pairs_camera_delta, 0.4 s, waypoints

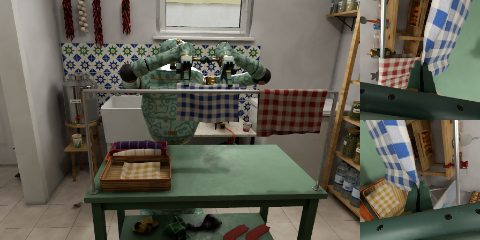R 28 -153 1087, 2 84 -54, 4 -54 -84, 3. L 218 -154 1102, 4 84 -53, -4 53 84, 2. Base. Camera 596, 2 -95 -30

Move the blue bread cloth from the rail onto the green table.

R: position x=+10 y=+156 z=+19 rotation rx=+7.1 ry=+0.1 rz=+0.6 grip=+1 | L: position x=+10 y=+155 z=+19 rotation rx=+7.6 ry=-0.1 rz=+0.5 grip=+1 | base forward=+0 left=+0 turn_left=+0.0
